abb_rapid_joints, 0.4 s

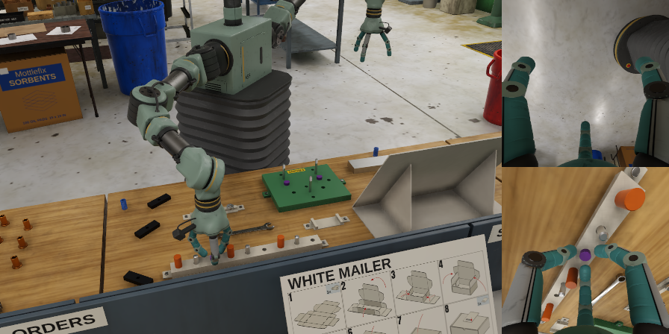R joints 103 80 -120 66 -107 89 3, 386 -672 42, 0 0 -100, -72 70 0, 30, tips 0 -23 146, 20 12 146, -20 11 146. L joints -10 121 5 106 -89 92 -100, 375 475 235, 0 0 -100, 0 -100 0, 142, tips 0 82 147, 71 -41 147, -71 -41 147. Torso joints 368. Base. Camera 916 -1309 788, -46 72 -52, 85 52 -3
T_ROB_R: MoveAbsJ [102.8,79.7,-120.2,66.1,-106.9,89.3,2.6], vmax, fine, tool0;
T_ROB_R: g_MoveTo 29.7;
T_ROB_R: Set_thumb [0.0,-22.7,146.4];
T_ROB_R: Set_index [19.9,11.7,146.5];
T_ROB_R: Set_middle [-19.8,11.2,146.3];
T_ROB_L: MoveAbsJ [-10.0,120.5,5.3,106.0,-89.3,91.6,-100.3], vmax, fine, tool0;
T_ROB_L: g_MoveTo 142.1;
T_ROB_L: Set_thumb [0.0,82.0,146.6];
T_ROB_L: Set_index [71.1,-41.0,146.5];
T_ROB_L: Set_middle [-71.1,-41.0,146.5];
Set_torso [368.0];
Set_base [0.0,0.0,0.0];

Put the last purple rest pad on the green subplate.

T_ROB_R: MoveAbsJ [101.6,79.4,-120.1,65.8,-105.9,88.0,3.0], vmax, fine, tool0;
T_ROB_R: g_MoveTo 29.5;
T_ROB_R: Set_thumb [0.0,-23.2,146.4];
T_ROB_R: Set_index [19.0,11.2,146.4];
T_ROB_R: Set_middle [-19.8,11.1,146.3];
Set_base [-0.1,0.1,0.0];
